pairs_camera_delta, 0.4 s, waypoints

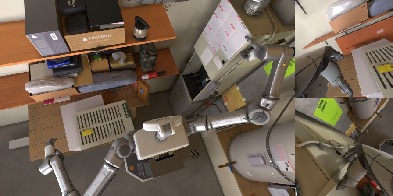R 591 -315 1015, -17 -76 63, 35 55 76, 90, tips 10 0 134, 25 105 135, 7 106 135, -17 101 133. L -674 370 1300, -1 15 99, 54 83 -12, 104, tips 9 10 133, 25 -112 135, 6 -113 135, -11 -113 131. Camera 2460, 9 -37 -92

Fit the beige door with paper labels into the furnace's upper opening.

R: position x=-6 y=+32 z=-10 rotation rx=+2.3 ry=+2.5 rz=+1.2 grip=+3 thumb thumb_x=-1 thumb_y=-3 thumb_z=-1 index index_x=+0 index_y=+0 index_z=+0 middle middle_x=+0 middle_y=+0 middle_z=+0 ring ring_x=+5 ring_y=+4 ring_z=-1 | L: position x=-1 y=+1 z=+0 thumb thumb_x=+0 thumb_y=-1 thumb_z=+0
